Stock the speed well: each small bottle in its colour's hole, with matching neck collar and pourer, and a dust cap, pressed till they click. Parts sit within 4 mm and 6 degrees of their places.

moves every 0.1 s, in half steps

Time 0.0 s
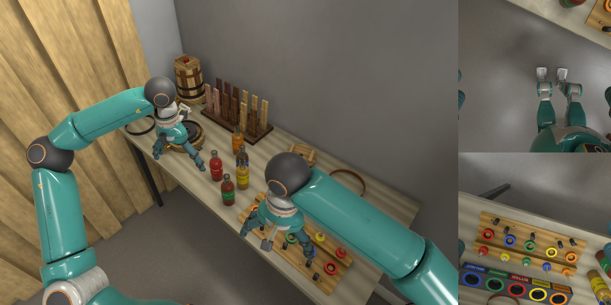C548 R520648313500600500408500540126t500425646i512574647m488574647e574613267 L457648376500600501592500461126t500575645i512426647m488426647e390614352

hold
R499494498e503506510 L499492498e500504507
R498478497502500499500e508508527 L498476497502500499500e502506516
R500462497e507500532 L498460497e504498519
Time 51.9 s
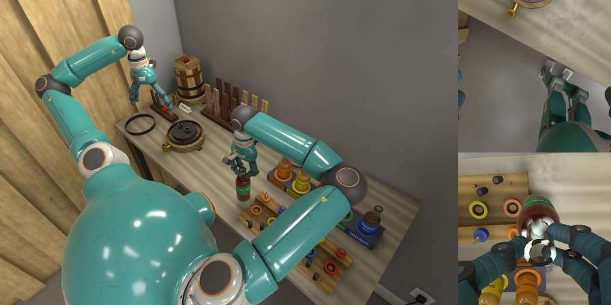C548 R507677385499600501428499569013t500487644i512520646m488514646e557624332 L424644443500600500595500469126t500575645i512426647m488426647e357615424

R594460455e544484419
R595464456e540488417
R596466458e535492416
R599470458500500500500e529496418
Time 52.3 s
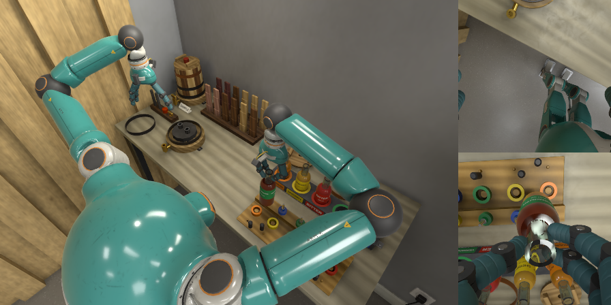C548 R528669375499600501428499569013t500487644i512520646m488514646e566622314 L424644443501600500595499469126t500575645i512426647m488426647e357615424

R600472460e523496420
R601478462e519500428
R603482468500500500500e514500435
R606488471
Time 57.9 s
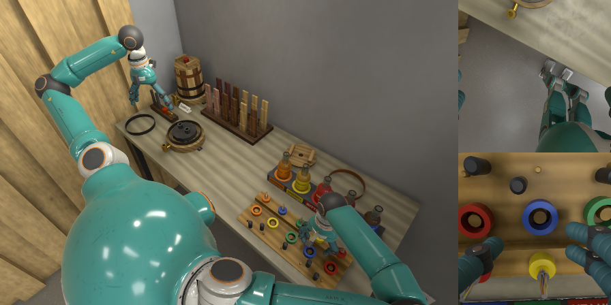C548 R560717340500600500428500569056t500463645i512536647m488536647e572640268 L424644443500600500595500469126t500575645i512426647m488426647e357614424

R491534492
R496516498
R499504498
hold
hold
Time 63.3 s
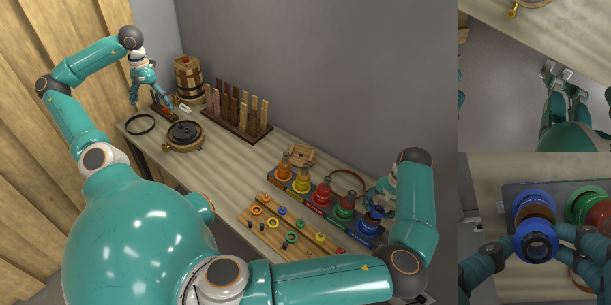C548 R609695358499600500428499569033t500475646i512525647m488524646e573637292 L424644443500600500595500469126t500575645i512426647m488426647e357615424

R500532500
R500520500
R501510502
hold
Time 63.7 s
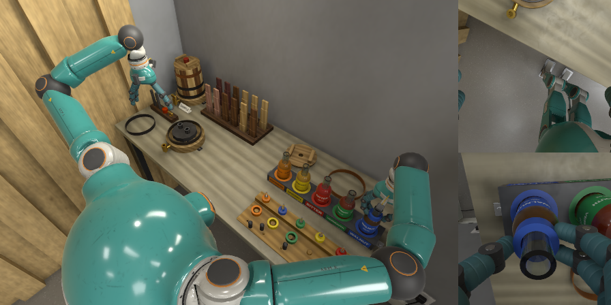C548 R609699358499600500427499569033t500475646i512525647m488524646e574639292 L424644443501600500595500469126t500575645i512426647m488426647e357615424

R500500500
hold
Rt500510497i500492498m500494498
R500502500t500503499i500497499m500498499
Rt500499500i500501500m500501500
Rt500498500i500502500m500502500
Rt500497500i500503500m500503500
Rt500496500i500504500m500504500
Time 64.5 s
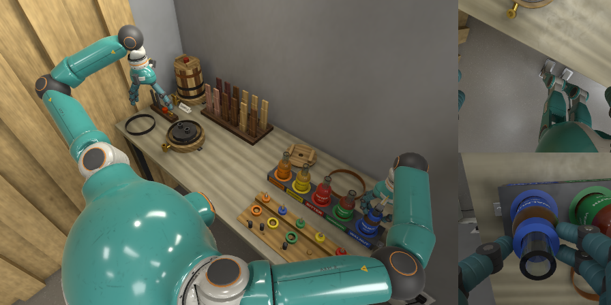C548 R609699358499600500428499569037t500472646i512527647m488526646e574639292 L424644443500600500595500469126t500575645i512426647m488426647e357615424

R500496500t500490500i500510500m500510500
R500480500i500508500
R496460498t500494500
R487446490i500502500m500503500
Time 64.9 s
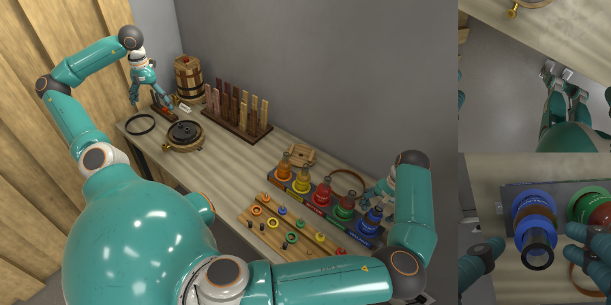C548 R609695358499600500428499569054t500464646i512535647m488535646e573638292 L424644443500600500595500469126t500575645i512426647m488426647e357615424

R473446478e498466467
R454480459
R438522444499500498500
R432554436
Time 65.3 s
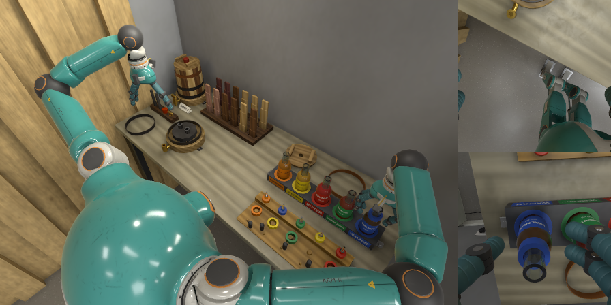C548 R600691350500600500427500569055t500463646i512536647m488536646e573634280 L424644443501600500595500469126t500575645i512426647m488426647e357614424

R433554440
R434558442
R435562444
R438568447
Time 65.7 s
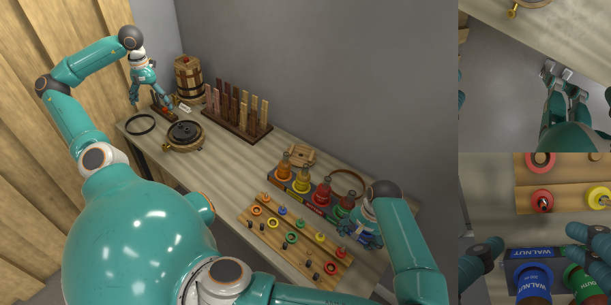C548 R585703337500600500427500569055t500463646i512536647m488536646e571634264 L424644443501600500595500469126t500575645i512426647m488426647e357614424

R443570450500500500500
R453564458e489498468
R462556466
R474542479
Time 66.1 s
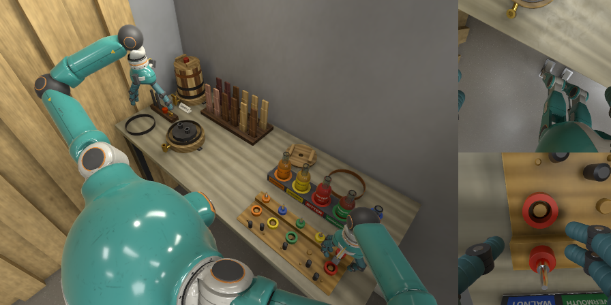C548 R576715328500600500428500569055t500463646i512536647m488536646e568635256 L424644443501600500595500469126t500575645i512426647m488426647e357614424

R485530486
R494514495
hold
hold
hold
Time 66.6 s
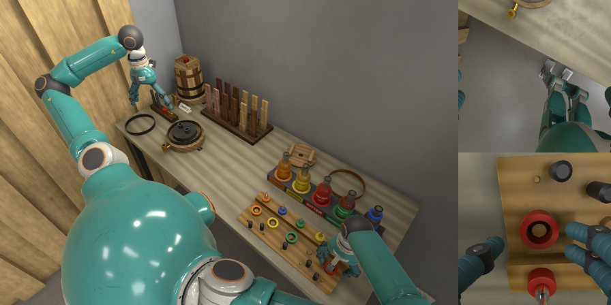C548 R573721326500600500428500569055t500463646i512536647m488536646e568636256 L424644443500600500595500469126t500575645i512426647m488426647e357614424

R500510500t500505500i500495500m500495500
R498520501
R498526501t500505500i500495500m500495500
R500524500t500505500i500495500m500495500
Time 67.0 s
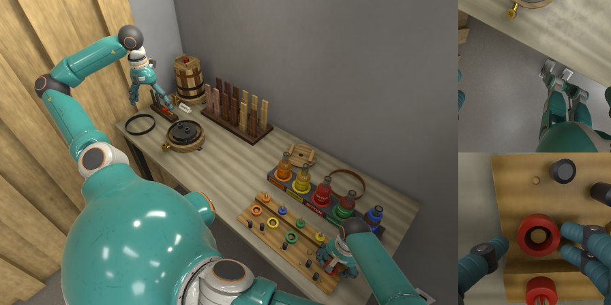C548 R572725326500600500427500569046t500468646i512531647m488531647e568638256 L424644443500600500595500469126t500575645i512426647m488426647e357614424

R500518500t500505500i500494500m500495500
R500512500t500505500m500495500
Rt500505500i500494500m500495500
R500502500t500506500i500494500m500495500
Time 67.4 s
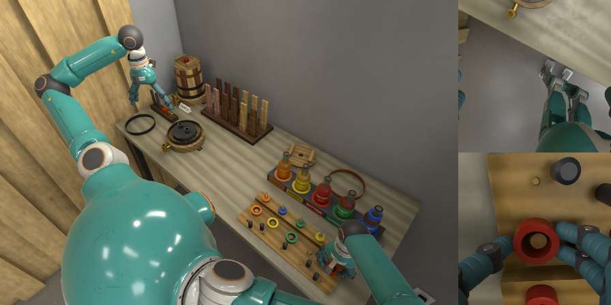C548 R572727326500600500427500569037t500473646i512527647m488526647e569639257 L424644443501600500595500469126t500575645i512426647m488426647e357614424

Rt500501500i500499500m500495500
Rt500504499i500497499m500498499
Rt500510497i500492498m500493498
Rt500517494i500487496m500489496
Rt500519493i500485496m500487496
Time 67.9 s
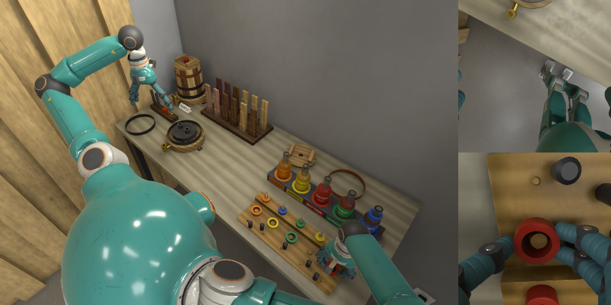C548 R572727326500600500428500569033t500475645i512526647m488525646e569639257 L424644443500600500595500469126t500575645i512426647m488426647e357614424

hold
R500498500t500512496i500489497m500491498
R500482500
R501460502
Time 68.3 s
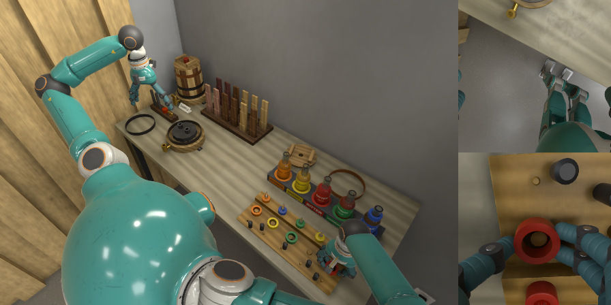C548 R572726326500600500428500569032t500475645i512526647m488525646e569638257 L424644443500600500595500469126t500575645i512426647m488426647e357614424

R500432507
R499414516
R502404533
R504404549
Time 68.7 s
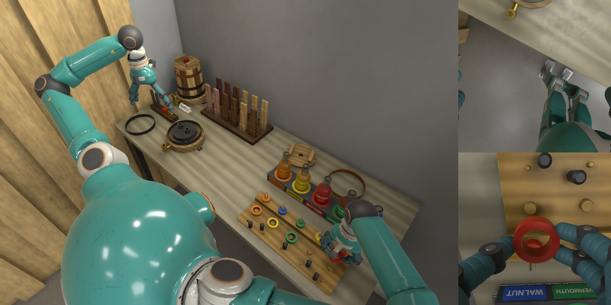C548 R573706331500600500427500569032t500476645i512526647m488523646e568633257 L424644443501600500595500469126t500575645i512426647m488426647e357614424

R506412568
R506422581e520492570
R508432591
R509442598
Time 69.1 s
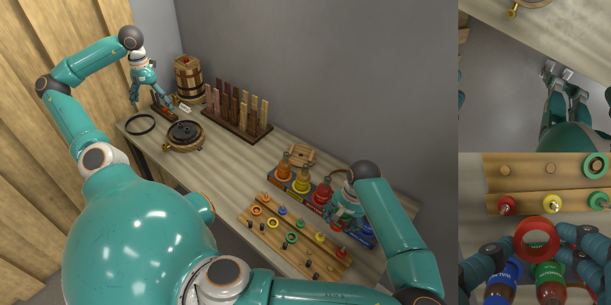C548 R575690349500600500427500569032t500476645i512526647m488523646e572631271 L424644443500600500595500469126t500575645i512426647m488426647e357614424

R510454603501500502500
R509462606
R509470608
R510480610
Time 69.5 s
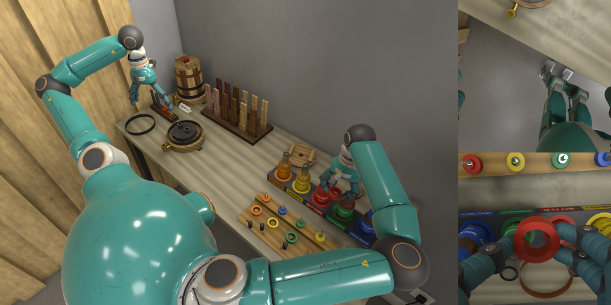C548 R576682371499600500427499569032t500476645i512526647m488523646e573632294 L424644443500600500595500469126t500575645i512426647m488426647e357614424

R510492600t500513496i500487497m500491498
R508502584t500515495i500486496m500490497e478498584
R505514554t500517495i500484496m500488497
R503518528
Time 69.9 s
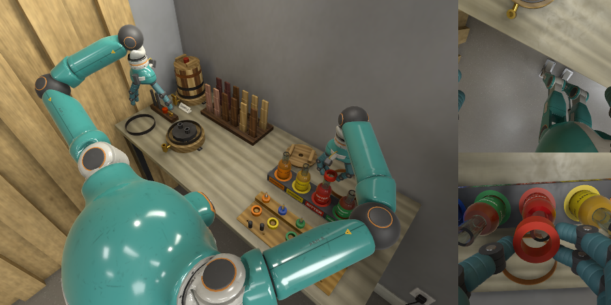C548 R578683387499600500428499569031t500476645i512526647m488523646e568632312 L424644443500600500595500469126t500575645i512426647m488426647e357614424

R502516509t500514495i500486496m500491497
R501506502t500511497i500488497m500493498
hold
hold
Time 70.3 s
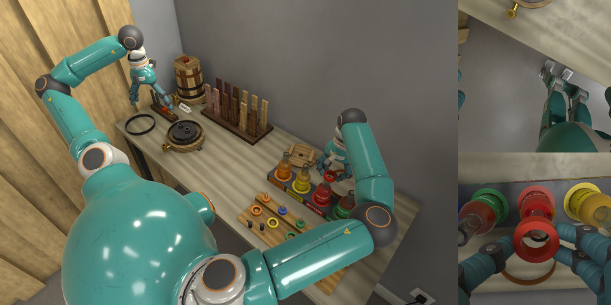C548 R578685387499600501428499569032t500475645i512525647m488523646e568633313 L424644443500600500595500469126t500575645i512426647m488426647e357614424

R500502503t500512496
R498504504500500503500
R498506504
R500506503
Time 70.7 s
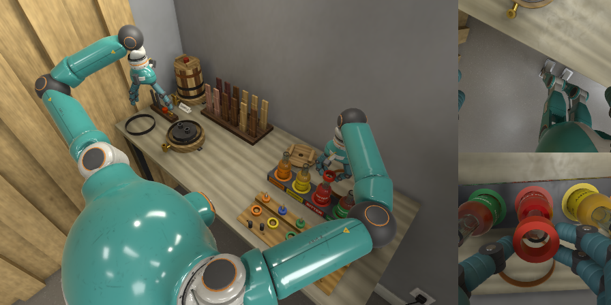C548 R578685388498600500427498569032t500475645i512526647m488523646e568634314 L424644443500600500595500469126t500575645i512426647m488426647e357614424

R498506501
R500510500
R500512500
R500516500
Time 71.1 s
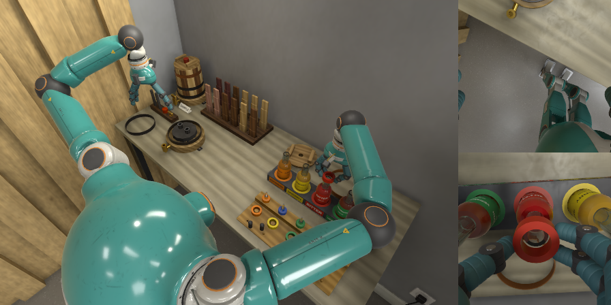C548 R577687388498600500428499569032t500475645i512526647m488523646e568635314 L424644443500600500595500469126t500575645i512426647m488426647e357614424

R500524500
R500532500
R500538500
R500540500
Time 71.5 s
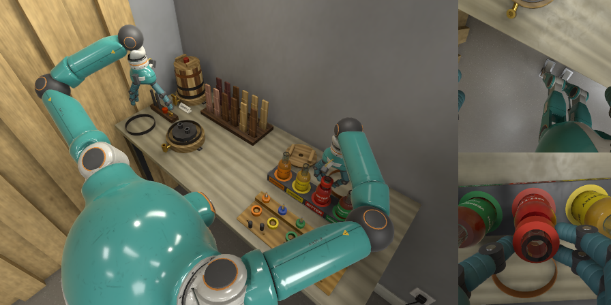C548 R577695388498600500428499569032t500475645i512526647m488523646e568638314 L424644443500600500595500469126t500575645i512426647m488426647e357614424

R500532500
R500520500
R500510500
hold
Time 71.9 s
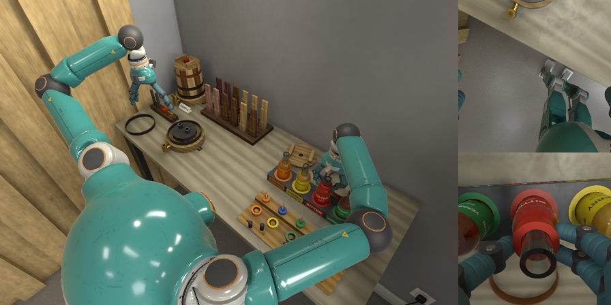C548 R577699388498600500428499569032t500475645i512526647m488523646e569641314 L424644443501600500595500469126t500575645i512426647m488426647e357614424

hold
Rt500509498i500491498m500495499
R500502500t500503499i500497499m500498499
Rt500499500i500501500m500501500
Rt500498500i500502500m500502500
Rt500497500i500503500m500503500
R500498500t500496500i500504500m500504500
R500480500t500490500i500510500m500510500
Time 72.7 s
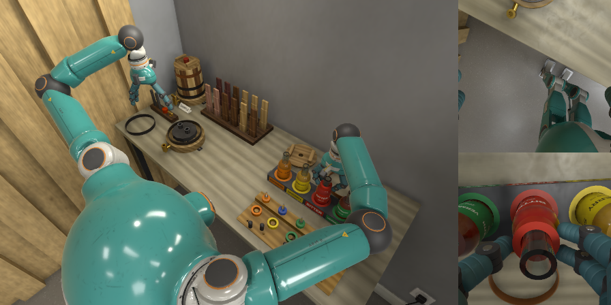C548 R577699388498600500428499569039t500472646i512529647m488526646e569641314 L424644443500600500595500469126t500575645i512426647m488426647e357614424

R499460498i500507500
R489446488m500507500
R476450475m500504500e508468474
R461484454
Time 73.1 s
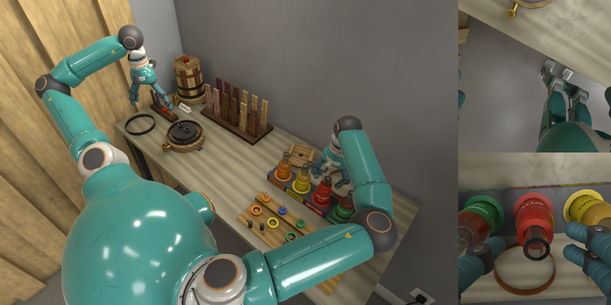C548 R575689386498600501427498569054t500463645i512535647m488535646e569636311 L424644443500600500595500469126t500575645i512426647m488426647e357614424

R446526438
R440550430
R440556433499500498500
R441560434
